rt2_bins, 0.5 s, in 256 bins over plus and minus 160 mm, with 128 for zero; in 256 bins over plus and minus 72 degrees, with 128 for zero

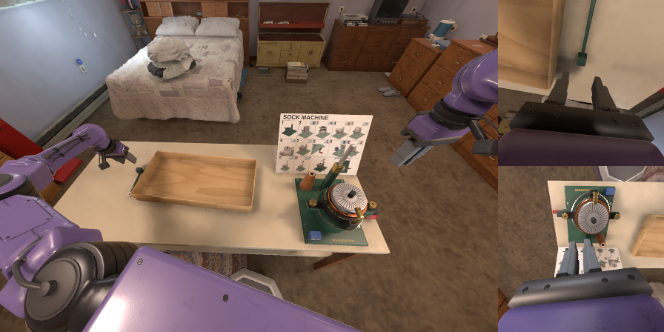R 508 -269 1151, 0 1 -100, -45 89 0, 14. L 428 729 871, 25 9 -97, -34 94 0, 44. Base. Head 18 52. Camera 121 23 1479, 59 19 -79, 31 -95 0

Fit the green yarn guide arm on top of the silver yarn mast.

0 128 128 128 128 128 128 217 127 128 105 128 128 128 136 128 128 128 128 128
